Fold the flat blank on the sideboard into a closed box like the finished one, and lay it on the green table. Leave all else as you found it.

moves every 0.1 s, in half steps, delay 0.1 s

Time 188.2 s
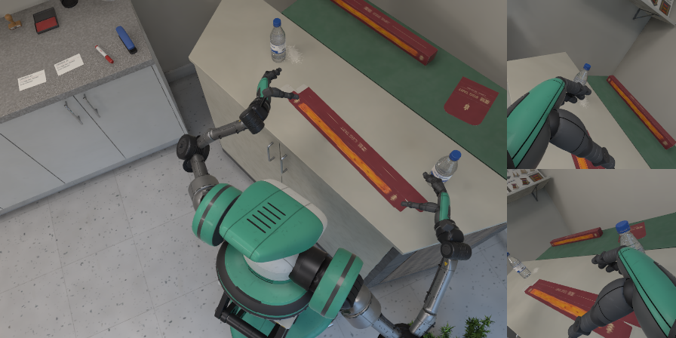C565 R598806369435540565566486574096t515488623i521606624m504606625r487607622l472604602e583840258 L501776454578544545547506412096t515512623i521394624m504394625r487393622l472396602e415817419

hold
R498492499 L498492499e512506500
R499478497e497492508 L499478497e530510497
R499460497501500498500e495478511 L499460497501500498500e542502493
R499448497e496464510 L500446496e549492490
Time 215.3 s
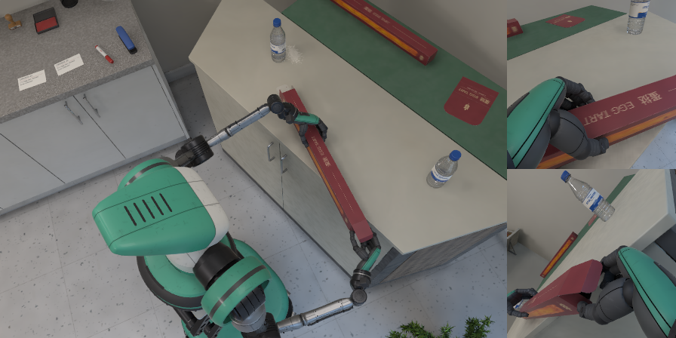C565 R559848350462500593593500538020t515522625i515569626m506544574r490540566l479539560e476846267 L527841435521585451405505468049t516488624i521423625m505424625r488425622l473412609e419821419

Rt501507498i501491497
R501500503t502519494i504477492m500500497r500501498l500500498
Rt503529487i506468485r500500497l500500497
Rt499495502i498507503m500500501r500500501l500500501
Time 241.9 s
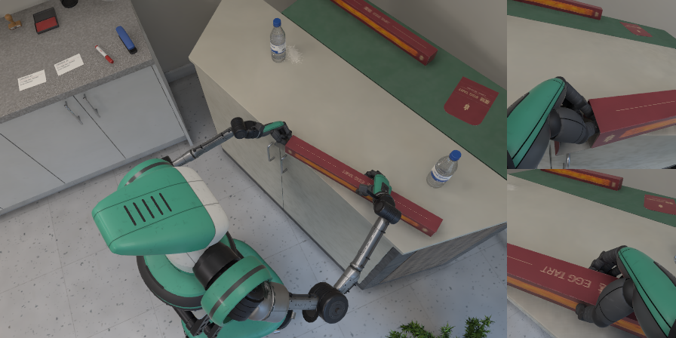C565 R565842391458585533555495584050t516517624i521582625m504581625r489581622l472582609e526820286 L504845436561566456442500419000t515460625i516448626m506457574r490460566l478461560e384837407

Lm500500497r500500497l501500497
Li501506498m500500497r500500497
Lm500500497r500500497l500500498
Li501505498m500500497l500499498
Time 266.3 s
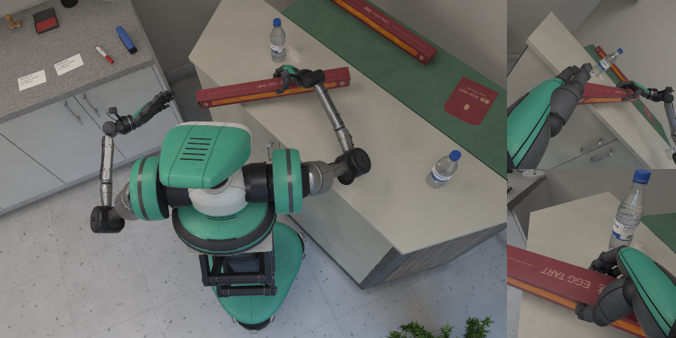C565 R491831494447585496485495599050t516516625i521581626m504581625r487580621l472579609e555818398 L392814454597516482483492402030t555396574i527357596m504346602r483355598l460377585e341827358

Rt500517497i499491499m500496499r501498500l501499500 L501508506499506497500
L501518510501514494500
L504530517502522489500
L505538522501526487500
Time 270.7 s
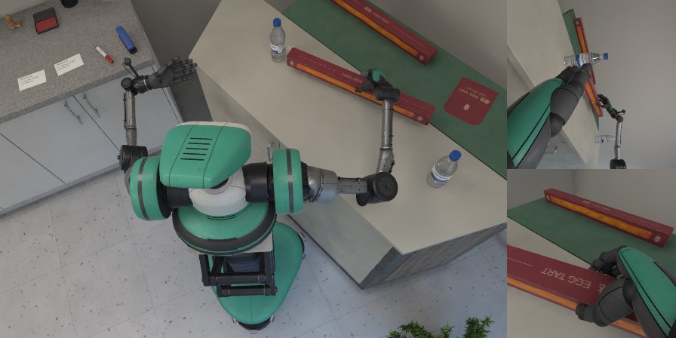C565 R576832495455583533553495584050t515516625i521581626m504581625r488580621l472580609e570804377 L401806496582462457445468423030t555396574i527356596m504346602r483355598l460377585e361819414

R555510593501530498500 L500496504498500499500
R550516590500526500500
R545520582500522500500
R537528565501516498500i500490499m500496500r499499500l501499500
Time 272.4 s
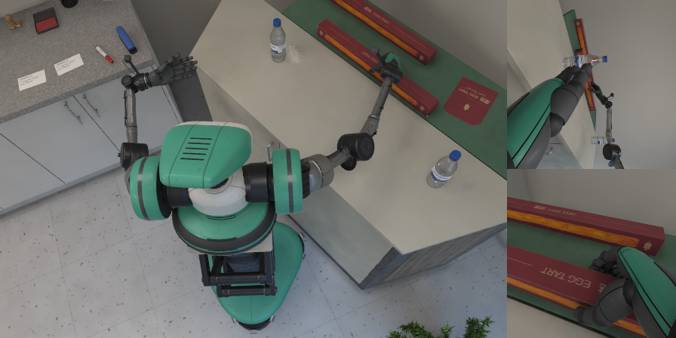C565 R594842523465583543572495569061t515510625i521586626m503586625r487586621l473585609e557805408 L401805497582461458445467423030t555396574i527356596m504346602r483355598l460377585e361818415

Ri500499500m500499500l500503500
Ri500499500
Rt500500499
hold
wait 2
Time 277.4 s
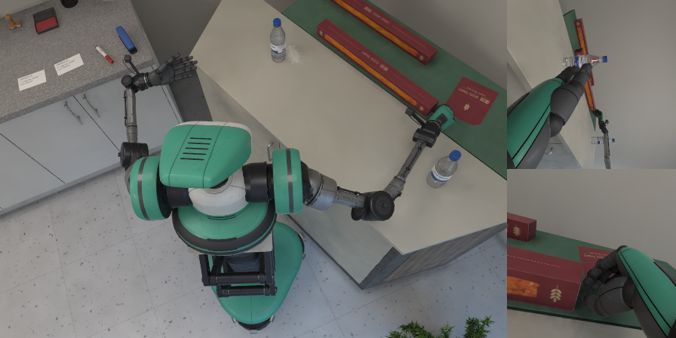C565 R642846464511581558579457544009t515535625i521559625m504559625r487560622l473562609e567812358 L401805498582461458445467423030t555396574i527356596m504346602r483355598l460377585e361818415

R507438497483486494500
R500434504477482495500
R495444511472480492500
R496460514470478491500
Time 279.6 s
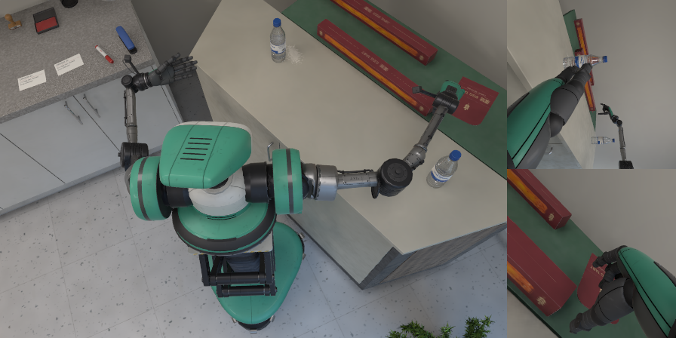C565 R643829467511598518552479583068t515491624i516605624m507543578r490539572l479538567e576784370 L401805497582461458445467423030t555396574i527356596m504346602r483355598l460377585e361818415

Rr500500498
Rr500500498l500500498
B501500505
Rl500500499 B502500515
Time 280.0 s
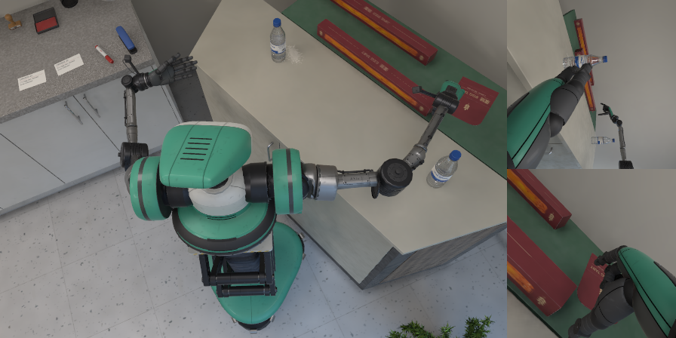C565 R643829467511598518552479583072t515488623i515606624m506543574r490539568l479538561e576784370 L401805497582461458445467423030t555396574i527356596m504346602r483355598l460377585e361818415

Rr500501499 B503500529
Rl500501499 B505501542
B507501553
Rr500501499 B508501563
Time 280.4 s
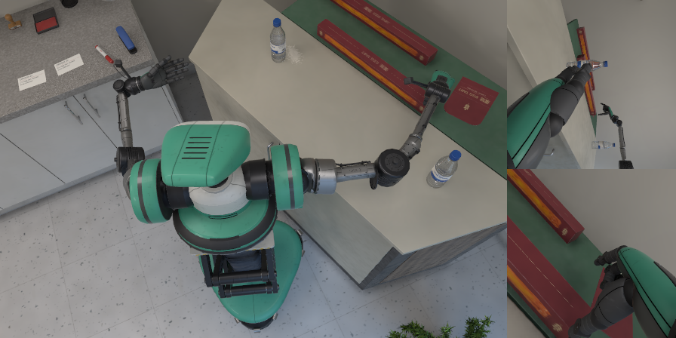C565 R635829482509598519545479587072t515488623i515606624m506543574r490540567l479538561e575784381 L391805495585461464451467419030t555396574i527356596m504346602r483355598l460377585e357818409

B508501571
B509501577
B509501579
B509501580
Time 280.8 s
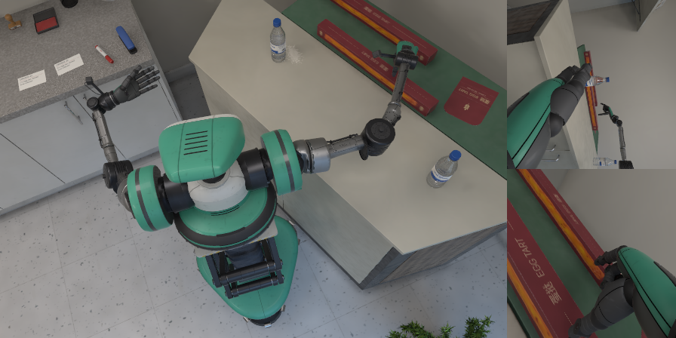C565 R601829524505598520525479595072t515488623i515606624m506543574r491540566l479539560e565784416 L361805482591461484470467410030t555396574i527356596m504346602r483355598l460377585e346818389

B509501577
B508501571
B507501563
B506501553
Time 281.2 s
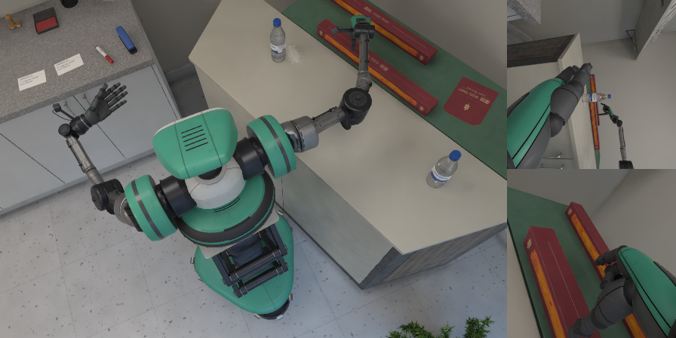C565 R562829556501598520504479598072t515488623i515606624m506543574r491540566l479539560e550784442 L336805465592461503489467406030t555396574i527356596m504346602r483355598l460377585e341818371

B505500541
B504500527
B502500514
hold
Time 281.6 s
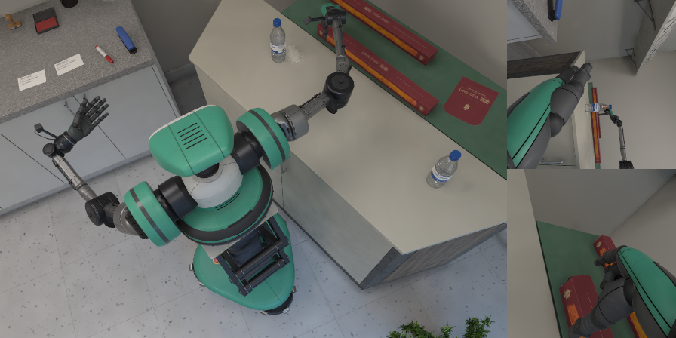C565 R540829569499598521494479598072t515488623i515606624m506543574r491540566l479539560e542784452 L325805454591461513499467406030t555396574i527356596m504346602r483355598l460377585e341818363

hold
hold
hold
hold
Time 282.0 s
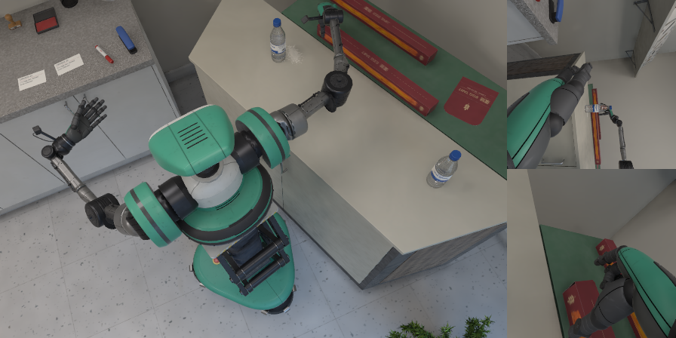C565 R540829569498598521494479598072t515488623i515606624m506543574r491540566l479539560e542784452 L325805453591461513500467405030t555396574i527356596m504346602r483355598l460377585e341818363

hold
hold
hold
hold
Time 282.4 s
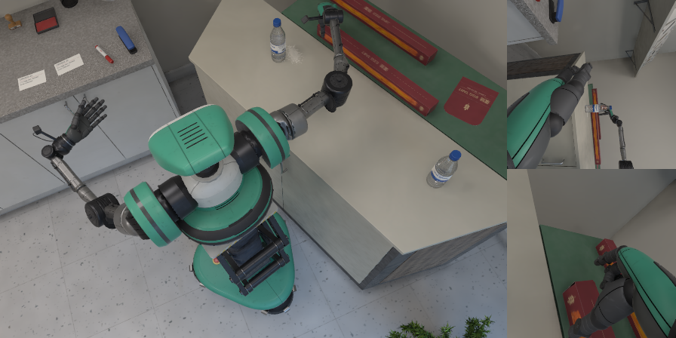C565 R540829569498598521494479598072t515488623i515606624m506543574r491540566l479539560e542784452 L325805453591461513500467405030t555396574i527356596m504346602r483355598l460377585e341818363

hold
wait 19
R500516504
R497536508
R497554508
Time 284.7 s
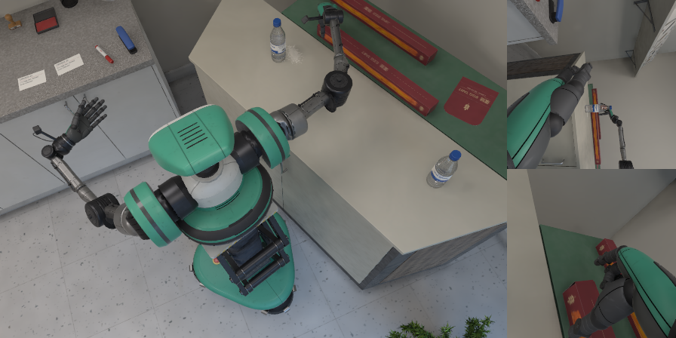C565 R540831570498598521494479598072t515488623i515606624m506543574r491540566l479539560e541782453 L325805453591461513500467405030t555396574i527356596m504346602r483355598l460377585e341818363

R499562506
R503554502
R508538498
R511522490
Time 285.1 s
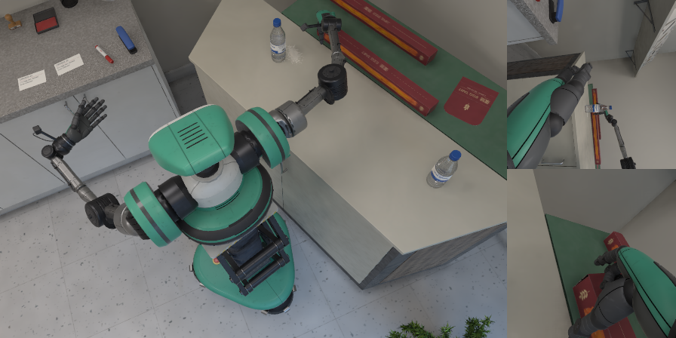C565 R540842571499598520494480598072t515488623i515606624m506543574r491540566l479539560e539778456 L325805454591461513500467406030t555396574i527356596m504346602r483355598l460377585e341818363

R511508486
R510502487
R510498492
hold
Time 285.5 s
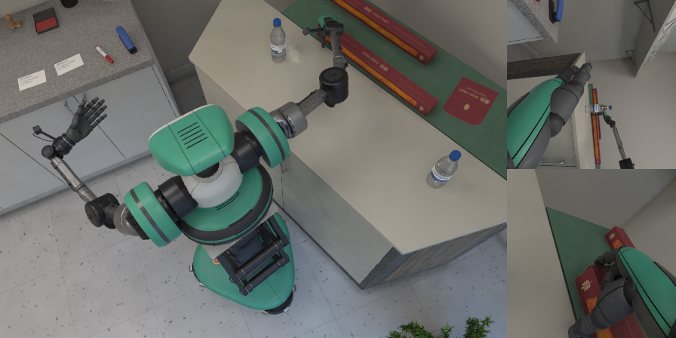C565 R542844568498598521494479598072t515488623i515606624m506543574r491540566l479539560e541783453 L325805453591461513500467405030t555396574i527356596m504346602r483355598l460377585e341818363

hold
hold
hold
hold
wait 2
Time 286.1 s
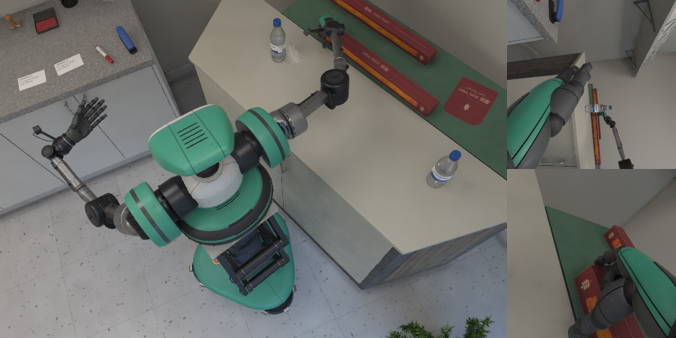C565 R543844568498598521494479598072t515488623i515606624m506543574r491540566l479539560e541783453 L325805453591461513500467405030t555396574i527356596m504346602r483355598l460377585e341818363

R495494504
R491484506
R490462508
R491440504
R496424483
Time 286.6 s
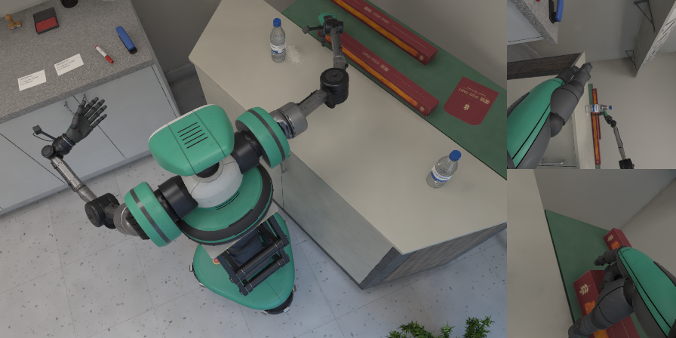C565 R541839570498598521494479598072t515488623i515606624m506543574r491540566l479539560e541783453 L325805454591461513500467406030t555396574i527356596m504346602r483355598l460377585e341818363

R505422458
R514428429e532560437
R516438409
R518446403
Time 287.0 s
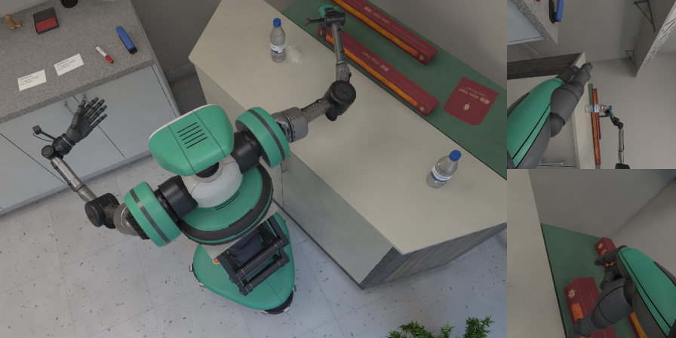C565 R542824560498598521494479598072t515488623i515606624m506543574r491540566l479539560e547795441 L325805454591461513500467405030t555396574i527356596m504346602r483355598l460377585e341818363

R515452408498500499500
R509466428
R505478451
R500490477
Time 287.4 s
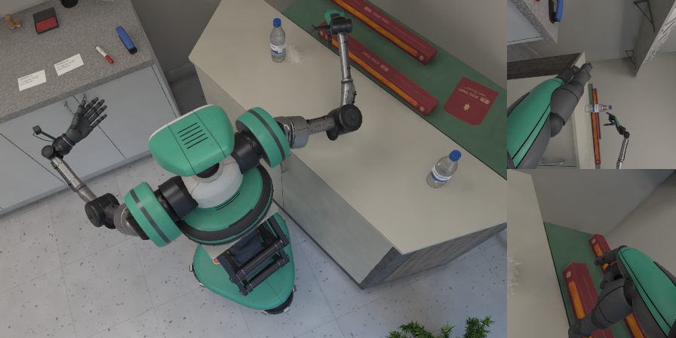C565 R544815543499598522495478597072t515488623i515606624m506543574r491540566l479539560e549802430 L325805453591461513500467405030t555396574i527356596m504346602r483355598l460377585e341818363

hold
hold
hold
hold
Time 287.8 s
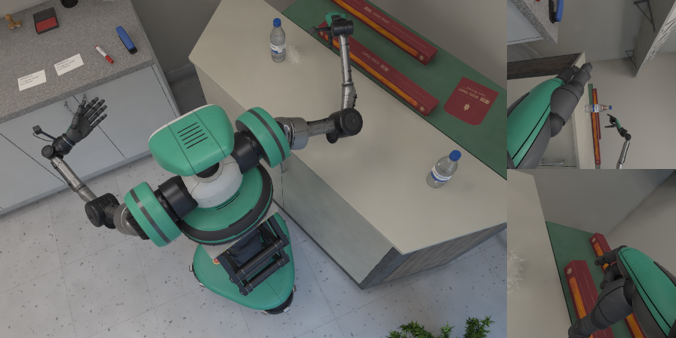C565 R544814542499598521494479598072t515488623i515606624m506543574r491540566l479539560e549803430 L325805454591461513500467405030t555396574i527356596m504346602r483355598l460377585e341818363

hold
hold
hold
hold
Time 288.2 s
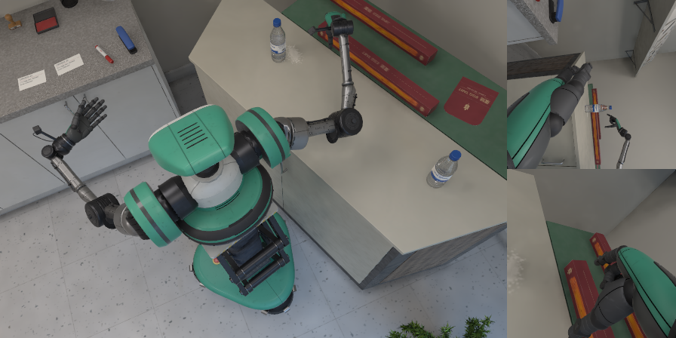C565 R544814541499598521494479598072t515488623i515606624m506543574r491540566l479539560e549802430 L325805453591461513500467405030t555396574i527356596m504346602r483355598l460377585e341818363

hold
hold
hold
hold
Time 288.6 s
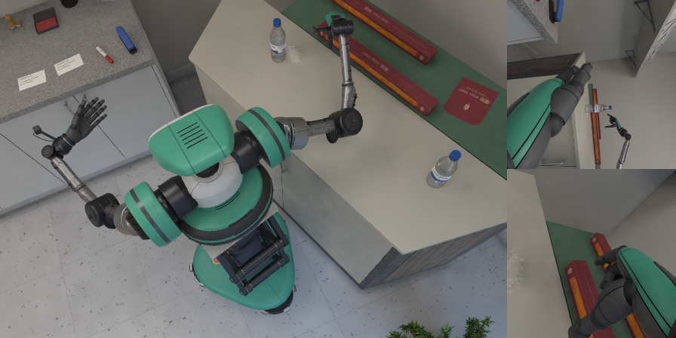C565 R544814542499598521494479598072t515488623i515606624m506543574r491540566l479539560e549802430 L325805453591461513500467405030t555396574i527356596m504346602r483355598l460377585e341818363

done
